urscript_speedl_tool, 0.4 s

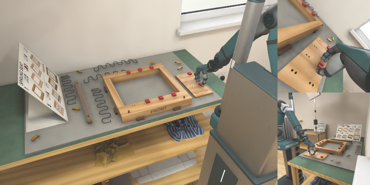R 342 785 1120, 0 100 0, -37 0 93, 33, tips 15 23 124, 22 70 125, 4 70 125. Base. Camera 830, -1 61 79, 100 1 0

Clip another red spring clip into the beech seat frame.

speedl(in_tool([0.000, 0.000, 0.004, 0.00, 0.00, 0.00]), a=5)
rq_move(184)
set_thumb([0.000, 0.010, 0.000])
set_index([0.000, -0.020, 0.000])
set_middle([0.000, -0.014, 0.000])
set_base([0.000, 0.000, 0.000])
